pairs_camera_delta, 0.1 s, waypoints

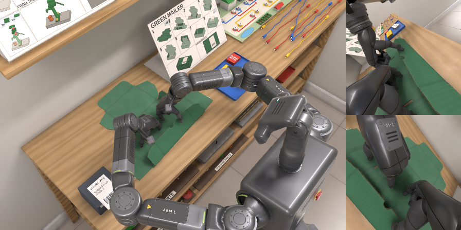R -8 18 1435, 30 67 68, -87 -10 48, 49, tips 15 2 124, 15 87 125, 6 44 74, -10 40 66, -21 39 59. L -91 87 1402, -2 58 82, -64 62 -45, 65, tips 15 9 123, 16 -99 125, 6 -44 74, -10 -40 66, -22 -39 59. Base. Camera 2018, 2 -59 -81

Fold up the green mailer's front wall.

R: position x=+2 y=+8 z=+12 rotation rx=-0.3 ry=+1.3 rz=-0.8 grip=-14 thumb thumb_x=+4 thumb_y=+14 thumb_z=+1 index index_x=+0 index_y=+19 index_z=-3 middle middle_x=+0 middle_y=+0 middle_z=+0 ring ring_x=+0 ring_y=+0 ring_z=+0 little little_x=+0 little_y=+0 little_z=+0 | L: position x=+1 y=-5 z=-10 rotation rx=-0.4 ry=+0.8 rz=-0.4 grip=-6 thumb thumb_x=+2 thumb_y=-1 thumb_z=+0 index index_x=+2 index_y=+9 index_z=+2 middle middle_x=+0 middle_y=+0 middle_z=+0 ring ring_x=+0 ring_y=+0 ring_z=+0 little little_x=+0 little_y=+0 little_z=+0 | base forward=+0 left=+0 turn_left=+0.0
